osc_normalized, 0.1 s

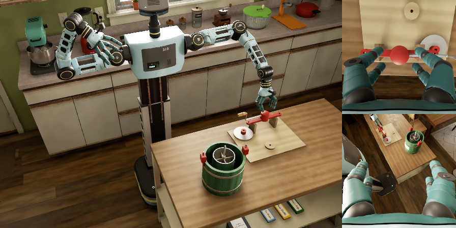R 258 -263 649, 33 67 -67, 89 -46 -2, 112, tips 19 -66 131, 19 66 131, -19 66 131, -19 -66 131. L 396 573 175, 33 1 -94, 2 -100 0, 58, tips 18 37 131, 19 -37 131, -19 -37 131, -19 36 131. Base. Camera 1576 -402 1338, -73 23 -64, 32 95 -3

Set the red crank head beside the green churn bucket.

[0.000, 0.000, 0.000, 0.000, 0.000, 0.000, -1.00, 0.000, 0.000, 0.000, 0.000, 0.000, 0.000, 0.000, 0.000, 0.000, 0.000, 0.000, 0.000, 0.001, -0.001, -0.018, 0.000, 0.000, 0.000, -0.04, 0.000, 0.000, 0.000, 0.000, 0.000, 0.000, 0.000, 0.000, 0.000, 0.000, 0.000, 0.000, 0.000, 0.000, 0.000]
